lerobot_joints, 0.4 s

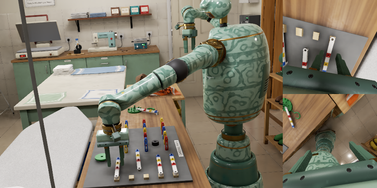R joints 132 45 -92 130 -92 113 -132, 298 -159 329, 0 0 -100, 0 -100 0, 110. L joints 112 89 -137 42 138 -84 -87, 234 784 60, -1 0 -100, 86 51 -1, 36. Torso joints 368. Base. Camera -384 1638 598, 48 -84 -27, -87 -48 -7
{"right_j1.pos": 131.7, "right_j2.pos": 45.3, "right_j3.pos": -91.5, "right_j4.pos": 129.9, "right_j5.pos": -91.9, "right_j6.pos": 112.7, "right_j7.pos": -132.0, "right_grip.pos": 100, "left_j1.pos": 111.8, "left_j2.pos": 89.1, "left_j3.pos": -136.9, "left_j4.pos": 42.0, "left_j5.pos": 137.9, "left_j6.pos": -84.0, "left_j7.pos": -86.7, "left_grip.pos": 33, "t1.pos": 368.2, "forward.pos": 0.0, "left.pos": 0.0, "turn_left.pos": 0.0}

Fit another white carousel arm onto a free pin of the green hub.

{"right_j1.pos": 131.9, "right_j2.pos": 45.3, "right_j3.pos": -91.4, "right_j4.pos": 129.9, "right_j5.pos": -91.8, "right_j6.pos": 112.8, "right_j7.pos": -132.0, "right_grip.pos": 100, "left_j1.pos": 93.9, "left_j2.pos": 86.5, "left_j3.pos": -129.0, "left_j4.pos": 40.1, "left_j5.pos": 144.5, "left_j6.pos": -76.9, "left_j7.pos": -91.6, "left_grip.pos": 33, "t1.pos": 367.2, "forward.pos": 0.0, "left.pos": 0.0, "turn_left.pos": 0.0}
